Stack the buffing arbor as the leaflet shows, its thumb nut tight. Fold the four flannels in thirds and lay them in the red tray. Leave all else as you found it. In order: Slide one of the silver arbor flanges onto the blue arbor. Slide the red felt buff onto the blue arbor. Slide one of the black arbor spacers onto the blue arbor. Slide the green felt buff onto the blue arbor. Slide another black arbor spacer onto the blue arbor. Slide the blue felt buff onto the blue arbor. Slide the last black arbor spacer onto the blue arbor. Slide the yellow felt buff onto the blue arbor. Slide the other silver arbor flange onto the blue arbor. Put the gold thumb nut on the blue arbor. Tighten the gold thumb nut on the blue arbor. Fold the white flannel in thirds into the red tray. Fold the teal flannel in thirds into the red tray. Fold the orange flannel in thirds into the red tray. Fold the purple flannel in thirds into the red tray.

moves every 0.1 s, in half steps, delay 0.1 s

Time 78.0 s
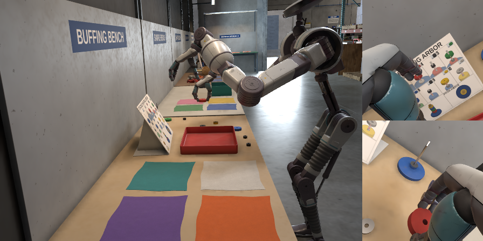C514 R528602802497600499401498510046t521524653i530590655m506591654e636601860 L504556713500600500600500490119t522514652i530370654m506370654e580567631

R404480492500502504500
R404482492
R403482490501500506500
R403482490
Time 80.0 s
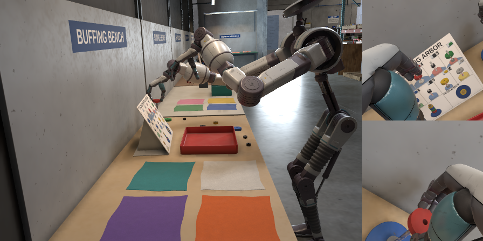C514 R454598795493600499401493510046t521524653i530590655m506591654e590576823 L504556713500600500599500490119t522514652i530370654m506370654e580568631

hold
R500502498
R502502496
R503504494
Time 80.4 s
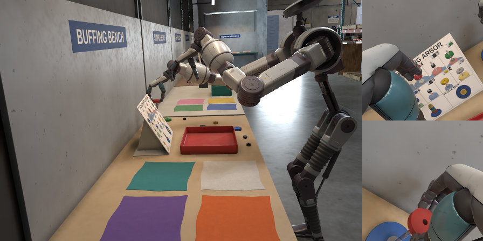C514 R454598794493600499401493510046t521524653i530590655m506591654e590577823 L504556713500600500599500490119t522514652i530370654m506370654e580568631

R503504494
hold
hold
hold
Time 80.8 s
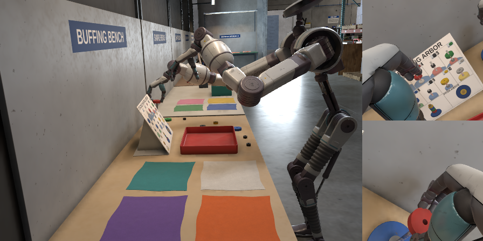C514 R454599794493600499401493510046t521524653i530590655m506591654e590577823 L504556713500600500599500490119t522514652i530370654m506370654e580568631

hold
R498504500
R498506500
R500506500
R502506500
R500508500
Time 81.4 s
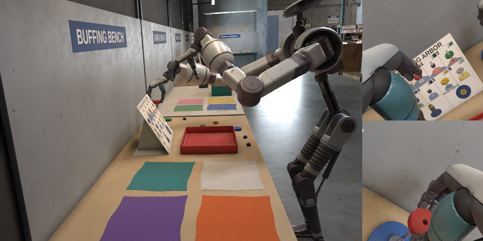C514 R454600794493600499401493510046t521524653i530590655m506591654e591578823 L504556713500600500599500490119t522514652i530370654m506370654e580568631

R500510500
R498510500
R500510500
R500512500
